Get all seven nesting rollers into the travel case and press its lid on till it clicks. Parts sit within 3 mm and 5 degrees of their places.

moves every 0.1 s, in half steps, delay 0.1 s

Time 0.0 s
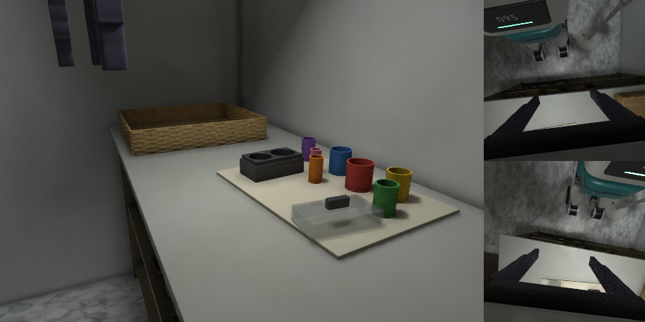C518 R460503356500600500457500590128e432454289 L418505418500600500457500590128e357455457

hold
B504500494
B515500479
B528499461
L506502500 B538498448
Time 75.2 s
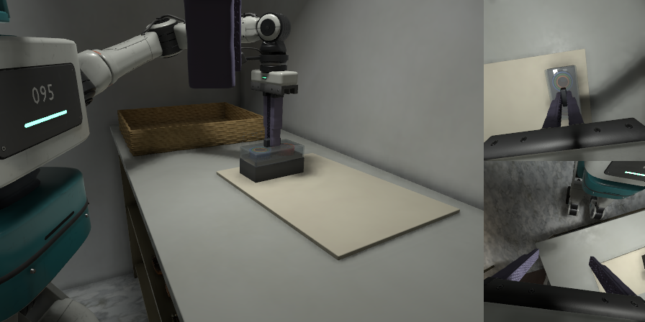C518 R496503315500600500503500600128e440454269 L519555454501600500452500588014e452492487

hold
hold
hold
L500486500500500502540
L498466500500500502540
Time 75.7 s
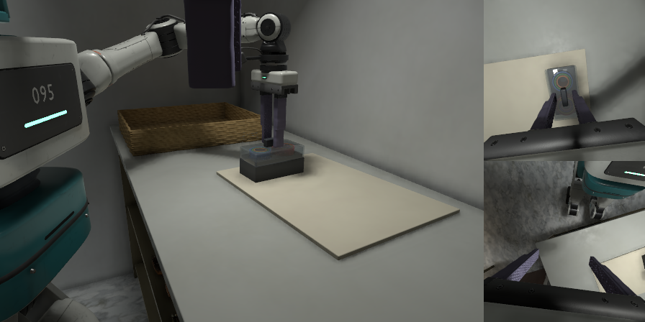C518 R496503315500600500503500600128e440454269 L519555454500600500452500588040e452492487

L494442498500500500540
L486426496500500500540
L468422490500500500528e482472498
L450430484
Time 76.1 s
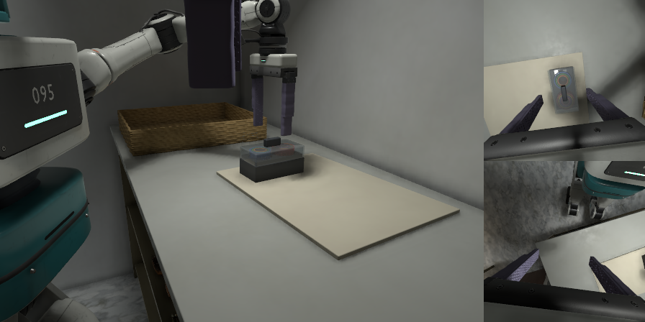C518 R496503315500600500503500600128e440454269 L518544454500600500452500588120e451489486

L442448484
L444466484
L456480488
L472488490
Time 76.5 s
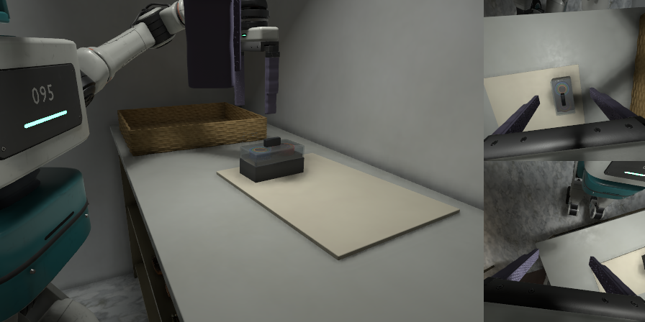C518 R496503315500600500503500600128e440454269 L506532451500600500452500588128e445486489

L486496496
hold
L500500500
hold
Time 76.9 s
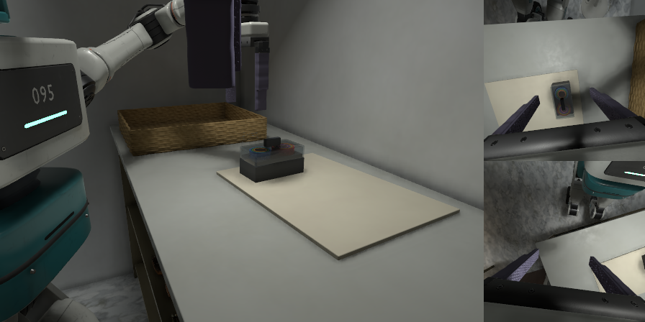C518 R496503315500600500503500600128e440454269 L502530450500600500452500588128e443486490

hold
hold
hold
hold
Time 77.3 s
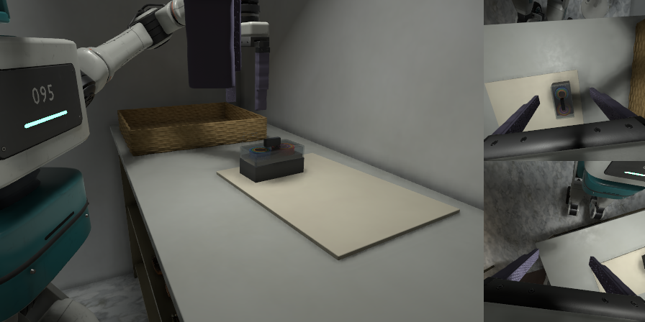C518 R496503315500600500503500600128e440454269 L502530450500600500452500588128e443486490

hold
hold
hold
hold
